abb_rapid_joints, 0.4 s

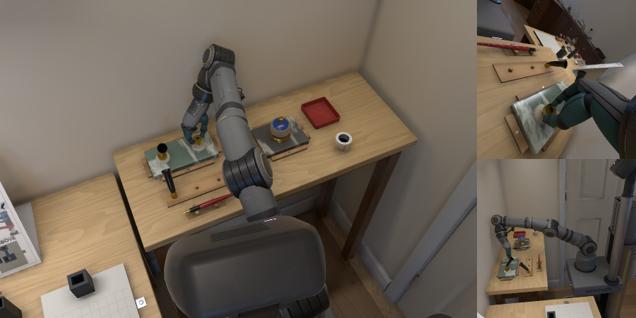R joints -6 52 -33 41 57 111 -119, 540 34 55, 0 -1 -100, -35 94 -1, 11, tips 14 22 105, 13 53 105, 5 38 54. Torso joints 348. Base. Camera -182 220 941, 55 -23 -80, -41 -91 -2
MoveAbsJ [-6.1,52.2,-32.7,41.4,56.8,111.0,-118.9], vmax, fine, tool0;
g_MoveTo 11.0;
Set_thumb [13.8,22.0,104.7];
Set_index [13.0,53.4,105.3];
Set_middle [5.4,37.9,54.1];
Set_torso [348.3];
Set_base [0.0,0.0,0.0];

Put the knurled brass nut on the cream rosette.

MoveAbsJ [-6.8,52.1,-32.7,44.1,56.1,109.3,-120.6], vmax, fine, tool0;
g_MoveTo 0.0;
Set_thumb [14.5,29.3,103.3];
Set_index [14.0,46.5,103.5];
Set_middle [5.3,37.3,54.7];
Set_base [0.1,0.0,0.0];
